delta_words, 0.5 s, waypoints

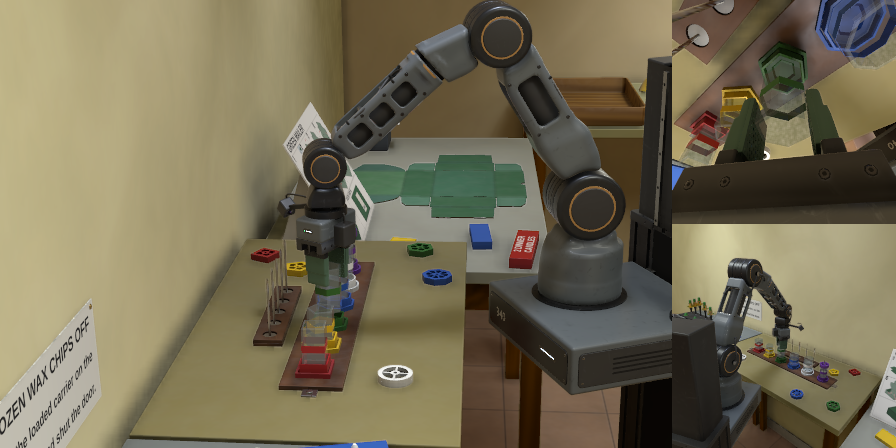R -32 656 1737, 0 100 0, 60 0 80, 40. Base. Camera 758, -1 31 95, 100 3 0

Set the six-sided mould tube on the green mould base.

R left 1 down 20 tipaway 0 close 10 B500500500
